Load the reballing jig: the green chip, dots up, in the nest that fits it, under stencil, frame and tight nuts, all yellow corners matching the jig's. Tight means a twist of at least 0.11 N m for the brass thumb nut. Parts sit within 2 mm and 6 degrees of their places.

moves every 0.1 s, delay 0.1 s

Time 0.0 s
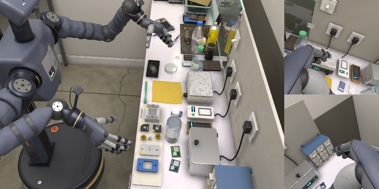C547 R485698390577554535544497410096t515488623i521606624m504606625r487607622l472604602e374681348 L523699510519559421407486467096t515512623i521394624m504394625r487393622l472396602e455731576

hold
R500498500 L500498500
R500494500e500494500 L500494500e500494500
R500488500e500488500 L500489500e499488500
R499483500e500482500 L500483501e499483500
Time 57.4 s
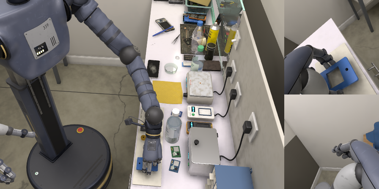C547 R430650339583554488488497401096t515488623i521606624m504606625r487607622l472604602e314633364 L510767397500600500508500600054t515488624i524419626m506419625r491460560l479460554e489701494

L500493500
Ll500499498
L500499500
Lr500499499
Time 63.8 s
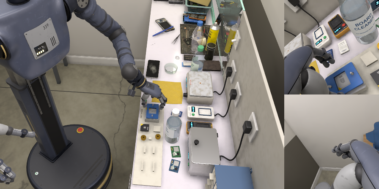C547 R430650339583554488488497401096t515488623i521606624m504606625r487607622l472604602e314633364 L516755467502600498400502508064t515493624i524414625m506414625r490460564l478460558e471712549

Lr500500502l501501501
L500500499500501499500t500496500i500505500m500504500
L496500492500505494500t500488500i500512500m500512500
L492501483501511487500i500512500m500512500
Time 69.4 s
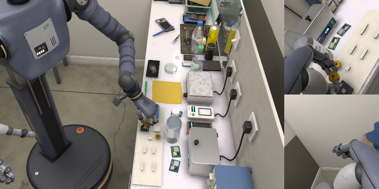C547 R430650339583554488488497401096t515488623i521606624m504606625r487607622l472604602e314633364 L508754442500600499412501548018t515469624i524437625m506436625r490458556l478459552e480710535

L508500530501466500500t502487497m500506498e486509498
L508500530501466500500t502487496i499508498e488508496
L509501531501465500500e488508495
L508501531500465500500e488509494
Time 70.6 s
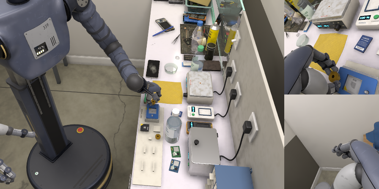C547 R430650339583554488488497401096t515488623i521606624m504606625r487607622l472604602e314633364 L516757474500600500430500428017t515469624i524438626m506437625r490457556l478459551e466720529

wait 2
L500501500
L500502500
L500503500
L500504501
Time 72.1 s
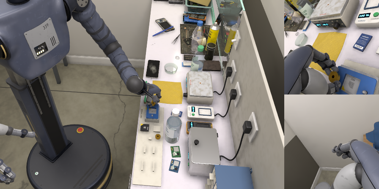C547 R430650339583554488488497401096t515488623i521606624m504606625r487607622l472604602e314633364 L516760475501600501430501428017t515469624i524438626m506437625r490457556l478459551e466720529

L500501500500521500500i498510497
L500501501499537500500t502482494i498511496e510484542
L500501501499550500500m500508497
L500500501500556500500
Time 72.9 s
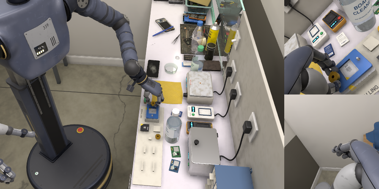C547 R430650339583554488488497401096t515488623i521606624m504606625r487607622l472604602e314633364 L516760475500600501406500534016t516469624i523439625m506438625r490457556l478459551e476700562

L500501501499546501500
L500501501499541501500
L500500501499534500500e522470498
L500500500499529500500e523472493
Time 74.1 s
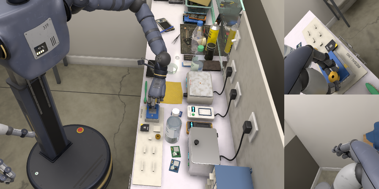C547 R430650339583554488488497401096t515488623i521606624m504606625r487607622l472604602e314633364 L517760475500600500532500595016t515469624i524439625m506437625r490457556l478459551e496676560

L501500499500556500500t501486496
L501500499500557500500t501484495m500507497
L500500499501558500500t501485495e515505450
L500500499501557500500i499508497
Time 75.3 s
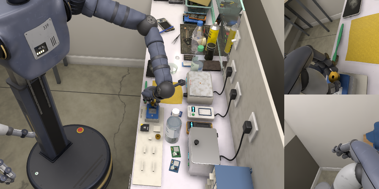C547 R430650339583554488488497401096t515488623i521606624m504606625r487607622l472604602e314633364 L517760475499600500551500414016t516469624i523439625m506437624r490457556l478459551e508679519

hold
hold
L499500500500498499500t500488496i499506498m500505498
L499500500500495499500t500497500i500501500m500501500
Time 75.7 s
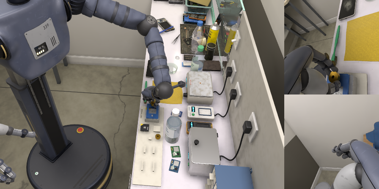C547 R430650339583554488488497401096t515488623i521606624m504606625r487607622l472604602e314633364 L517760475499600500547500412016t516469624i523439625m506438624r490457556l478459551e508679518

L499500500500488499500t500501500i500499500m500499500e500500502
L500500500500478500500t500502500i500497500m500498500
L500500500500464500500t500503500i500496500m500497500
L500500500500451500500
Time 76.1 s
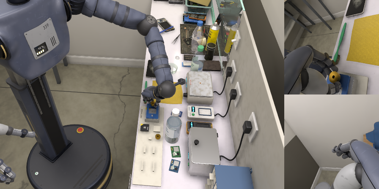C547 R430650339583554488488497401096t515488623i521606624m504606625r487607622l472604602e314633364 L517760475500600500562500422020t515472624i524437625m506436625r490457556l478459551e508679519

L501500501500445500500e496503527
L501500502500444500500i500498500r500502502l500501502
L500500501500444499500m500499500r500501504l500501503
L500500500499444499500r500502507l501502506e490498545
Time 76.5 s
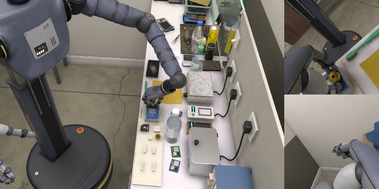C547 R430650339583554488488497401096t515488623i521606624m504606625r487607622l472604602e314633364 L517760475500600501599501488025t515474625i524434625m506434625r490457556l478459551e506681529

L500500501499444500500m500499500l501500504
L500500501499443500500r500500504l501500502
L499500501499443499500r500500502l500500502e484488547
L499499500499446499500r500500502
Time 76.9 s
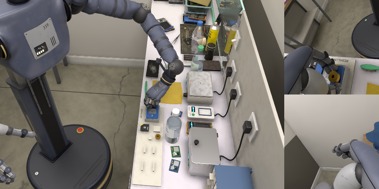C547 R430650339583554488488497401096t515488623i521606624m504606625r487607622l472604602e314633364 L517760475500600501575500566027t515474625i524432625m507433625r490459563l479460556e500680549

L499499500499455500500l500500502
L499500500499465500500r500501501
L499500500500471499500r500501501
L499500500500472499500l501501501
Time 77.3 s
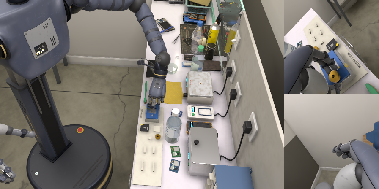C547 R430650339583554488488497401096t515488623i521606624m504606625r487607622l472604602e314633364 L517760475500600501517500598027t515474625i524432625m507432625r490459565l478460559e496675562

L498500499499472500500
L498500499499473500500e488510510
L499499499500473500500e482520511
L500500500500471500500e478525509
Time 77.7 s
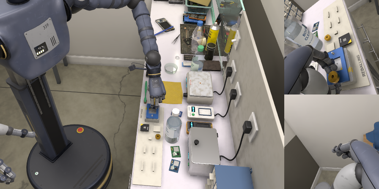C547 R430650339583554488488497401096t515488623i521606624m504606625r487607622l472604602e314633364 L516760475500600500477500597027t515474625i524432625m507432625r490460566l479461559e492674566

L500500500500466500500
L500501500500461500500
L501500499500456499500
L501500499501450499500
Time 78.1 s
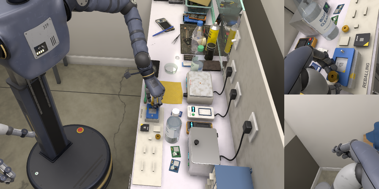C547 R430650339583554488488497401096t515488623i521606624m504606625r487607622l472604602e314633364 L516760475499600500434500575027t515474625i524432625m507432625r490460566l479461559e483686568

L501500500501445500500
L500500500501443500500
L500500499501443500500e481545448
L500500499501444500500
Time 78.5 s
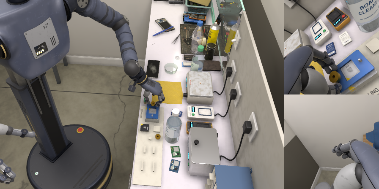C547 R430650339583554488488497401096t515488623i521606624m504606625r487607622l472604602e314633364 L517760475500600499400500506027t515474625i524432625m507432625r490460566l479461559e473706556

L500500498502448500500
L498501498502459501500
L498500498501473501500
L499500499501487500500
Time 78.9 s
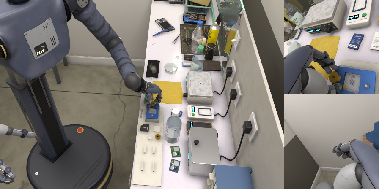C547 R430650339583554488487497401096t515488623i521606624m504606625r487607622l472604602e314633364 L516760475500600499422500437027t515474625i524432625m507432625r490460566l479461559e467719534

L500500500501496500500
hold
hold
L500500499500501500500t500494500i500505500m500504500e504498502
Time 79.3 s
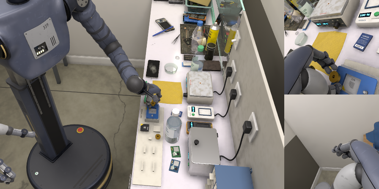C547 R430650339583554488488497401096t515488623i521606624m504606625r487607622l472604602e314633364 L516760475500600500431500428027t515474625i524432625m507432625r490460566l479461559e466720530

L500500500500503500500
L500500500500505500500t500495500i500505500m500504500
L499500500500507500500t500497499i500502500m500501500
L500500500500515500500t500490496i499505498m500504498r500499498l500499498
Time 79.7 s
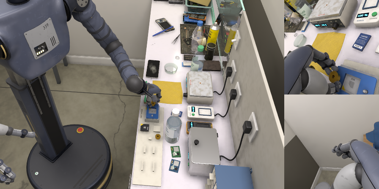C547 R430650339583554488488497401096t515488623i521606624m504606625r487607622l472604602e314633364 L516760475500600500428500431019t515470625i524436626m507435625r490460566l479461559e467719531

L500500500500526500500t501483494i498508497m499508497r500500497l500500497
L500500501500540500500t501482494i498509497m499508496r500500497l501500497
L500500501500551500500t501482494m500509496r500500497l501500497e516470554
L501500501500556500500m500508497r500500497
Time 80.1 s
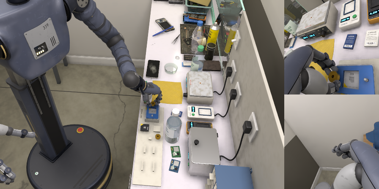C547 R430650339583554488488497401096t515488623i521606624m504606625r487607622l472604602e314633364 L516760475500600500407500463016t516468624i523438625m506436625r490460563l479461557e469715543

L500500501499557501500r500500497l500500498
L500500501499558501500r500500497l500500498
L500500501499556501500e526447531
L500500501499548500500t500482494r500499498l500499498
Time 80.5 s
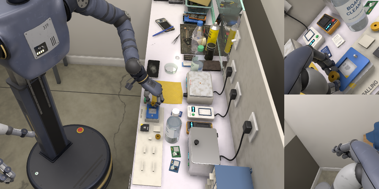C547 R430650339583554488488497401096t515488623i521606624m504606625r487607622l472604602e314633364 L516760475500600501411500545016t516468624i523438625m506436625r490460560l479461554e478697564

L500500500499541500500
L500500500499537501500
L500500500499533501500r499499499l500499499e522473494
L501500500499529500500e521476491
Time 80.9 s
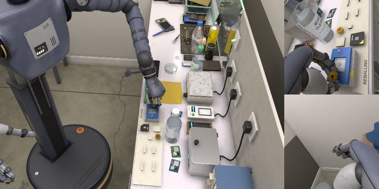C547 R430650339583554488488497401096t515488623i521606624m504606625r487607622l472604602e314633364 L516760475500600501456499590016t515468624i523438625m506436625r491459558l479460552e487681568

L501500500500527500500
L501500500500527500500r500499499l500499499e513490489
L501500500500530500500
L501500500500533500500
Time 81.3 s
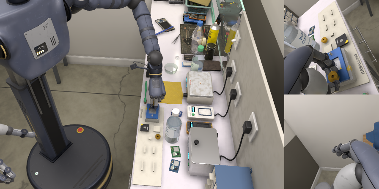C547 R430650339583554488488497401096t515488623i521606624m504606625r487607622l472604602e314633364 L516760475500600500496500600016t515468624i523438625m506436625r490458557l478459551e494673564

L501499500500535501500
L501500499500540501500
L501500499500549500500
L500500499500556500500
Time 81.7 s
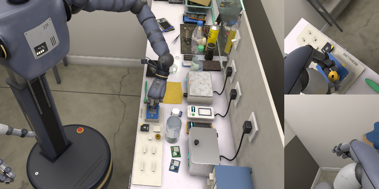C547 R430650339583554488488497401096t515488623i521606624m504606625r487607622l472604602e314633364 L517760475500600500547500588016t516468624i523438625m506436625r490458556l478458551e498677557

L500500499501558500500t499483494i499509497r500499500e517508451
L500500499501558500500
L499500499501558500500
L499500499501558500500
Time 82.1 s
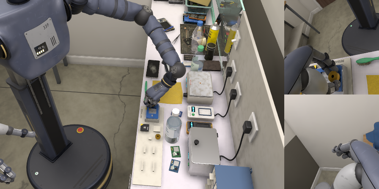C547 R430650339583554488487497401096t515488623i521606624m504606625r487607622l472604602e314633364 L517760475501600499597500525016t515468624i524438625m506436625r490457556l478458551e504680538

L499500499502558500500e508497459
L499500499502553500500
L498499499501542500500
L498499499501527500500
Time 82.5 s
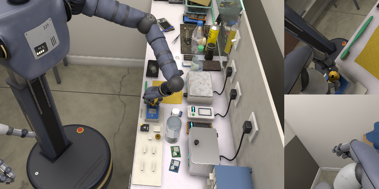C547 R430650339583554488488497401096t515488623i521606624m504606625r487607622l472604602e314633364 L517760475500600499584500446016t515468624i524438625m506436625r490457556l478458551e508680523

L498500500501513500500
hold
hold
L498499500501498500500t500486496i499506498m500507497
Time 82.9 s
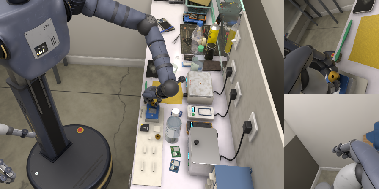C547 R430650339583554488488497401096t515488623i521606624m504606625r487607622l472604602e314633364 L517760475500600499568500427016t515468624i524438625m506436625r490457556l478458551e508679520

L498499500501495500500t500495499i500502499m500503499
L499500500500487500500t500501500i500499500m500499500
L499500500500478500500t500502500i500498500m500498500
L499500500500463500500t500503500i500497500m500497500
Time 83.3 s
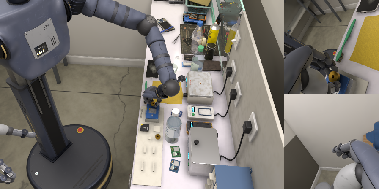C547 R430650339583554488488497401096t515488623i521606624m504606625r487607622l472604602e314633364 L517760475500600500575500433018t515469624i524437625m506436625r490457556l478458551e508680521

L499500501500449500500e496502528
L501500501500443500500m500499500
L501500502500442500500
L500500502500441500500i500499500r500501502l500501501e489497548
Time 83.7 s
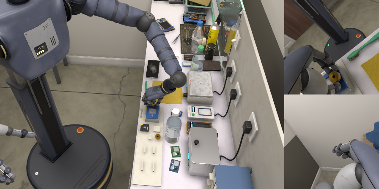C547 R430650339583554488488497401096t515488623i521606624m504606625r487607622l472604602e314633364 L517760475500600500600500495024t514473624i524435625m506433625r490457556l478458551e506681531

L500500501500441500500t500501500i500498500l500502504
L499499500499441500500m500499500r500502506l500501503
L499499501499443499500r500501504l501501505
L500499501499452499500t501501500e488485534
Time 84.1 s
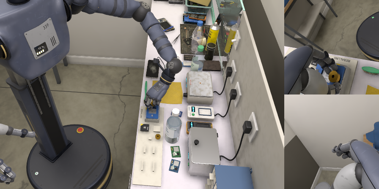C547 R430650339583554488488497401096t515488623i521606624m504606625r487607622l472604602e314633364 L517760475500600501568500573025t514473624i524433625m506433625r490459559l478460554e500679551

L499499500499461500500r500500502l500500503
L499500500500466500500l500500502
L499501500500468500500r500500502
L499500499499470500500r500500502e492499511
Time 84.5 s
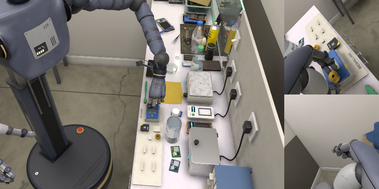C547 R430650339583554488488497401096t515488623i521606624m504606625r487607622l472604602e314633364 L517760475500600501512499599027t515474624i524433625m506432625r490459563l478460558e496674562

L498499499499472500500r500500502l501500501e487509512
L498500500500473500500e482518511
L500500500500471500500r500501501l500501501e477527510
L500500499500466500500e473533506
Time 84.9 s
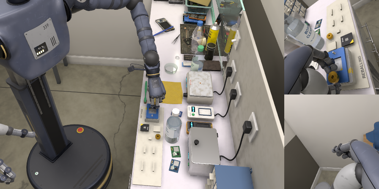C547 R430650339583554488488497401096t515488623i521606624m504606625r487607622l472604602e314633364 L516760475499600500470500595027t515474624i524433625m506432625r490459565l479460559e491677567

L501500500500462499500m501500500
L502500500501457499500
L501501500501450499500
L501500500501444499500
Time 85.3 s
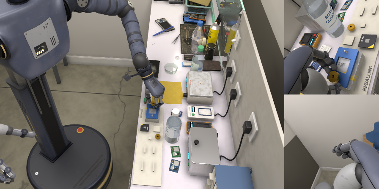C547 R430650339583554488488497401096t515488623i521606624m504606625r487607622l472604602e314633364 L516760475499600500425500566027t515474624i524433625m507432625r490460566l478461560e480691567

L500500499501442500500
L500500499501441500500e478547445
L500500499501441500500
L499500498501446500500
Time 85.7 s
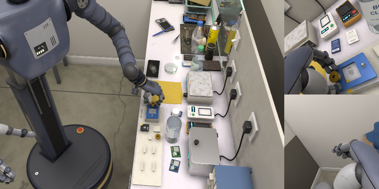C547 R430650339583554488488497401096t515488623i521606624m504606625r487607622l472604602e314633364 L517760475500600499401500487027t515474624i524433625m507432625r490460566l478461560e468712550

L498501498501458501500e492518450
L499501498502472501500
L500500499502487500500
L499499499501497500500
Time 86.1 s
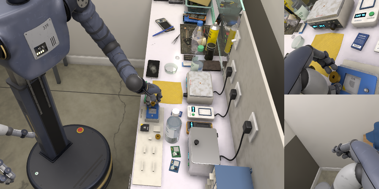C547 R430650339583554488488497401096t515488623i521606624m504606625r487607622l472604602e314633364 L517760475500600499428500430027t515474624i524433625m507432625r490460566l478461560e464721530

L499500500
hold
Lt500496500i499504500m500504500
L500500499500501500500
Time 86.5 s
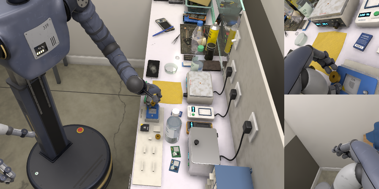C547 R430650339583554488488497401096t515488623i521606624m504606625r487607622l472604602e314633364 L516760475500600500430500428027t515474624i524433625m507432625r490460566l478461560e464721529

L500500500500503500500t500496500m500504500
L500500500500505500500t500496500i500504500m500504500
L500500500500510500500t500498500i501500500m500501500
L500500500500518500500t500491497i500503499m499503498r500499498l501499498
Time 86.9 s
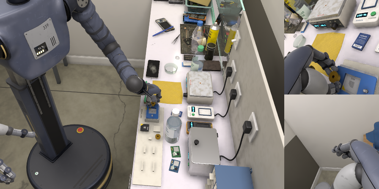C547 R430650339583554488488497401096t515488623i521606624m504606625r487607622l472604602e314633364 L516760475500600500426500433019t515470625i524437625m507436625r490460566l478461560e464721530

L500500500500529500500t501484495i499506498m499507497r500500497
L500500501500543500500t501482494i498508498m499509497r500500497l501499497e513478549
L500500501499553500500t500482494i498508497m500510496r500500497
L500500501499557501500r500500497l500500498
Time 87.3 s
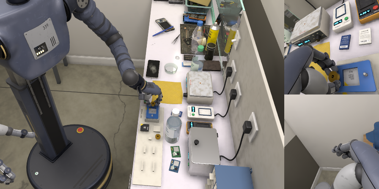C547 R430650339583554488488497401096t515488623i521606624m504606625r487607622l472604602e314633364 L516760475500600501403500477016t516468624i523438625m506437625r490460563l479460557e467716543

L500500501500558501500i499508498r500500497l500500498
L499500501499558500500r500500497l500500498e528446542
L499500501499555500500
L500500501499547501500i499507498r500499497l500499498
